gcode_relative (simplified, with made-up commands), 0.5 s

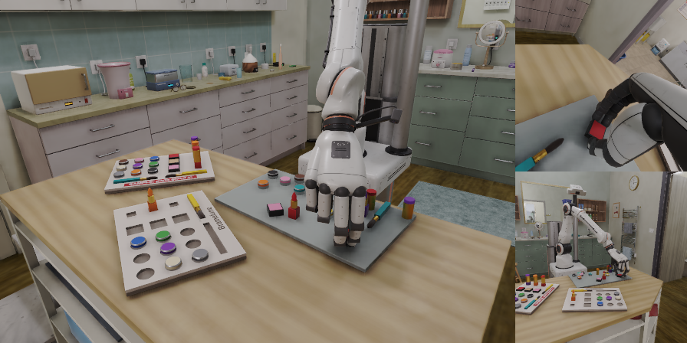R 578 274 34, 0 0 -100, 87 49 -1, 30, tips 21 41 176, 33 93 178, 9 92 178, -14 58 90, -30 56 82. Base. Camera 1120 524 421, -69 -60 -40, -65 76 -3

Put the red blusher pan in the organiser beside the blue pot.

G91 G1 X6.5 Y-8.3 Z19.5 A-0.1 B0.1 C-1.0 S14.9
M100 (index) -0.5 -1.2 -1.2
M100 (middle) 0.1 -1.0 -0.5
M100 (ring) 0.2 1.3 -6.8
M100 (little) -0.7 2.1 -5.1
